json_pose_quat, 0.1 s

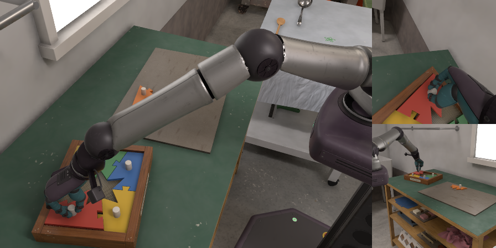R 568 559 897, -1 -6 -100, 69 72 -5, 9, tips 14 32 124, 24 53 126, 6 60 125, -10 43 56, -22 42 51. Base. Camera 133 796 1610, 36 -63 -69, -84 -53 5
{"arm": {"position": [0.568, 0.559, 0.897], "rotation": [0.005, 0.373, 0.927, -0.029], "gripper": 0.009, "thumb": [0.014, 0.032, 0.124], "index": [0.024, 0.053, 0.126], "middle": [0.006, 0.060, 0.125], "ring": [-0.010, 0.043, 0.056], "little": [-0.022, 0.042, 0.051]}, "base": [0.000, 0.000, 0.000]}

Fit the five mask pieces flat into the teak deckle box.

{"arm": {"position": [0.568, 0.562, 0.892], "gripper": 0.000, "thumb": [0.016, 0.040, 0.122], "index": [0.022, 0.048, 0.124], "middle": [0.006, 0.055, 0.123], "ring": [-0.011, 0.043, 0.056], "little": [-0.021, 0.042, 0.051]}}
